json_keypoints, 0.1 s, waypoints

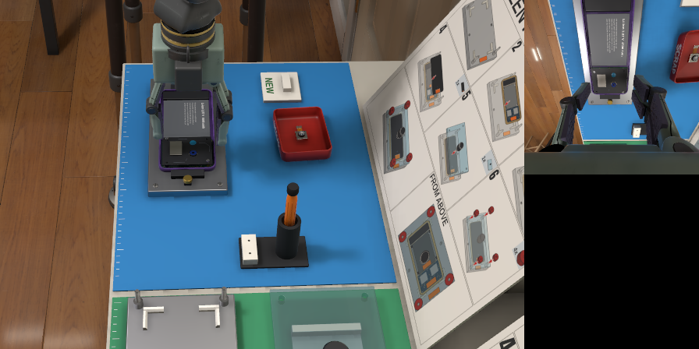R 720 33 66, 0 0 -100, -4 100 0, 69. Camera 1552 73 851, -69 5 -72, 2 100 5
{"arm": {"points": [720.1, 33.3, 185.8, 721.8, -10.9, 65.8, 718.5, 77.6, 65.8]}}

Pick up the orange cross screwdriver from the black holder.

{"arm": {"points": [760.7, 62.7, 225.8, 758.9, 37.8, 105.8, 762.7, 87.3, 105.8]}}
